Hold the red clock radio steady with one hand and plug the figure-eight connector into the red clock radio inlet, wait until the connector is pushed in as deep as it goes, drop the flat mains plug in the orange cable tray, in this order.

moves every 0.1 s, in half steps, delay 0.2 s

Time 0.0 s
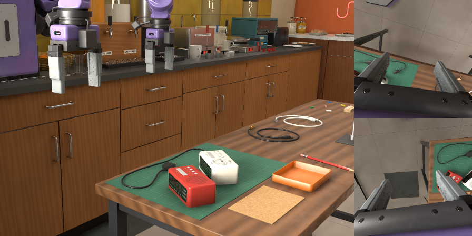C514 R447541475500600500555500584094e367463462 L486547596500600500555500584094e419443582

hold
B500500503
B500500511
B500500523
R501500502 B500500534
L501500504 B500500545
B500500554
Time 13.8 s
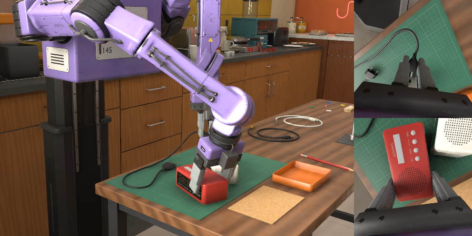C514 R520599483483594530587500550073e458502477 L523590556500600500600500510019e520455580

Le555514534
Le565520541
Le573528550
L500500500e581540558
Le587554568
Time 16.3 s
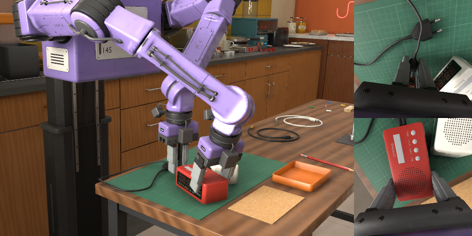C514 R520598483483594530587499550071e458502477 L501602514500600500587500550019e532488565

L506498493
L510498488
L511498484
L511500484
L511500484
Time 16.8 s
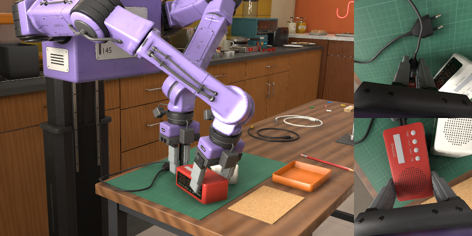C514 R520598483483594530587499550071e458502477 L503602512500600500587500550019e532488565

L511500484
hold
hold
R498502501 L504498495499500498500
hold
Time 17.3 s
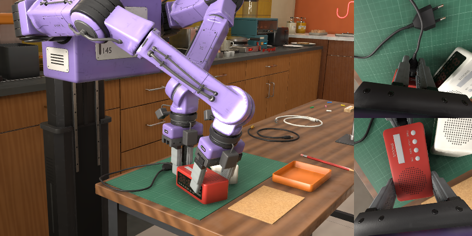C514 R520598483483594530587499550071e458503477 L504602510499600501587500550019e532490564

L503498497
L503498497
R497504503 L507498491
R496506505 L510498486
R494508507 L514498479
R493510509 L515498477e504514499
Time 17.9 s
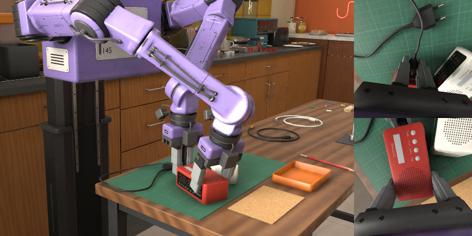C514 R520598483484594530587499550071e458503477 L504602509500600501587500550019e532490564

R493510510 L515498475
R492512512 L518498472
R492514512501498502490
R492514512502498501490
R492514512504498501490
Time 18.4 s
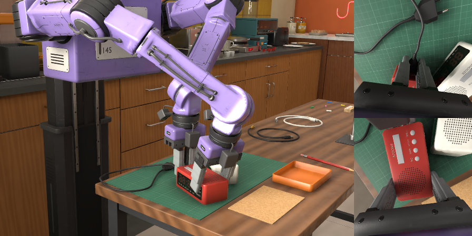C514 R520598482484594529587500549070e458502477 L505602507499600502587500550019e533493564

hold
R493512510 L508498486
R494508507 L504498493
R496506505 L500498500
R497504503 L498498508
hold
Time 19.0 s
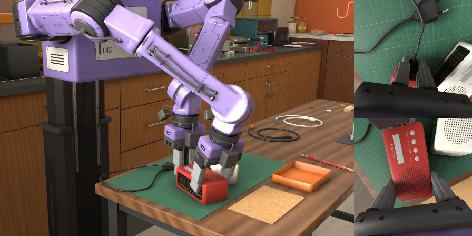C514 R520598482484594529587500550070e458502477 L505602507500600501587500550019e532492564

R498504501
hold
hold
R498504499500498500500 L499500502
R498504499500498500524 L500500500500498500521
hold
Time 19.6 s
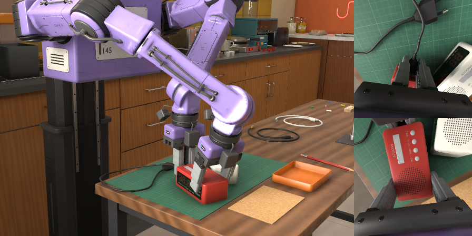C514 R520598483483594530587500549069e458502477 L505601507500600500587500550019e532491564

hold
hold
R500494500 L500496500
R500474500 L499478502
R500450500 L496458505500502500504
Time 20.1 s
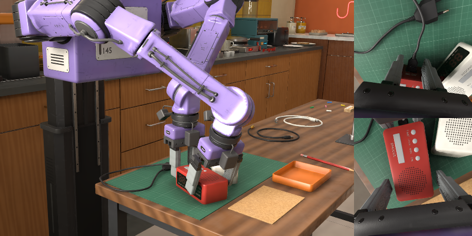C514 R519599483483594530586500550094e458503477 L505601507500600500586500551040e532490564

R495428496 L492442512500506500500
R483418493 L491440518500510500500e512460524
R457420477 L492456523502522501500
R430430461 L492474523502532501500
R409442447 L490490522502540501500
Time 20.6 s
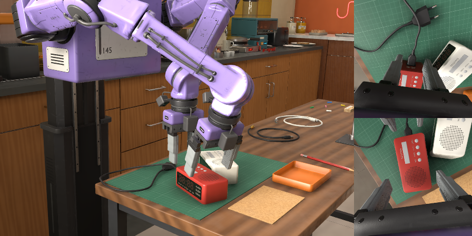C514 R517584481483594529586500550094e453492474 L504591510500600499589500545044e534483568

R402450443e412444467 L487494523500542500500
R414460453 L487496525500542500500
R435470465 L487498530500542500500
R464482481 L489498530500542500500e517502515
L490498528500542500500e517506513
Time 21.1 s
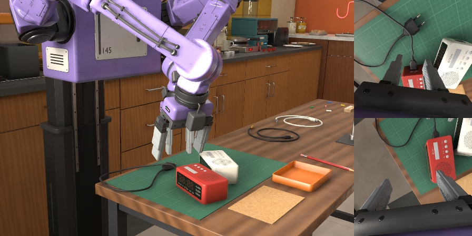C514 R498573471484594530587499550094e435480467 L502589516500600500599500515044e537482571

L490500526500542500500
R498500499 L490502526500542500500
L488504526502542501500
L488506526500542500500
L486514527500542500500e511514505
